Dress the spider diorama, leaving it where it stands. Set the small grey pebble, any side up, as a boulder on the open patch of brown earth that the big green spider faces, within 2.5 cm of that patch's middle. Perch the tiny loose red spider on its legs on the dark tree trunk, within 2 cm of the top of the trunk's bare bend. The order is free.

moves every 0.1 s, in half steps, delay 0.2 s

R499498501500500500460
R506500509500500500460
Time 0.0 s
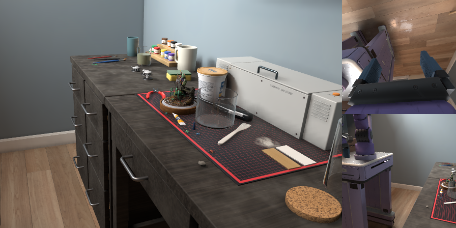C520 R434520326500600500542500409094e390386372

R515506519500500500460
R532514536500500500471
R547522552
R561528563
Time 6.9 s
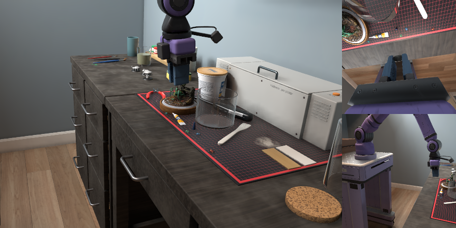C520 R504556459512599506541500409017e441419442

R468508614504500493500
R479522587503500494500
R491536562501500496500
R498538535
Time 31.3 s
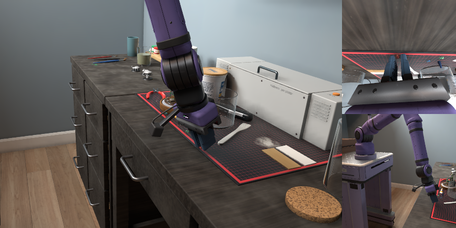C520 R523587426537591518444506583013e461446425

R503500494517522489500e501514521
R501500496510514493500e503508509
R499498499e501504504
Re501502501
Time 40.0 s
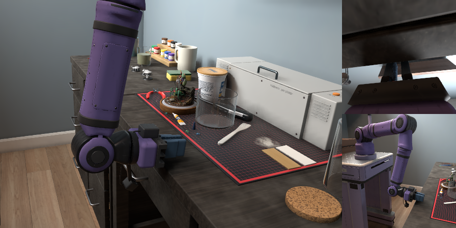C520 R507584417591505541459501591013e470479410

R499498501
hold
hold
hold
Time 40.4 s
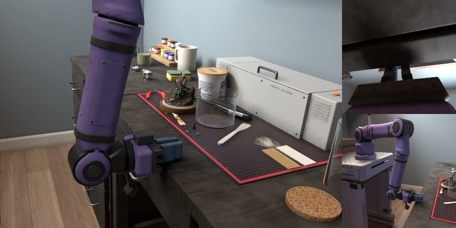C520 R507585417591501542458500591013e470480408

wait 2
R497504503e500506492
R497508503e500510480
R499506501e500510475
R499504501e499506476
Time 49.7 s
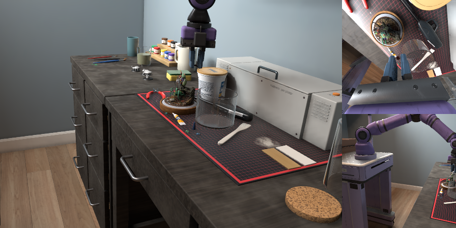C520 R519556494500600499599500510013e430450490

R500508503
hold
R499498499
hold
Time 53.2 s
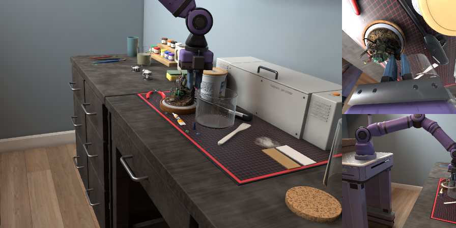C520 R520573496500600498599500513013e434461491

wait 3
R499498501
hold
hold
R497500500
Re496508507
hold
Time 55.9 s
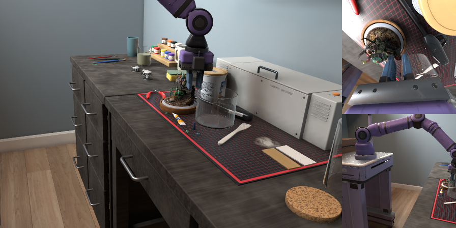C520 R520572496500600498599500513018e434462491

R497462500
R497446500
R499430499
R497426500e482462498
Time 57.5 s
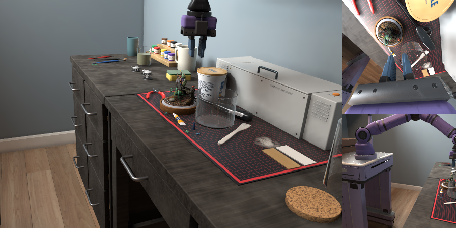C520 R519548496500600498599500513018e428446490

hold
hold
hold
hold
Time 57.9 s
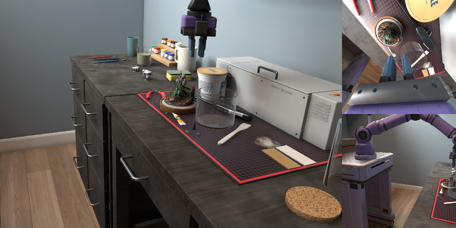C520 R519548496500600498599500513018e428446490

done
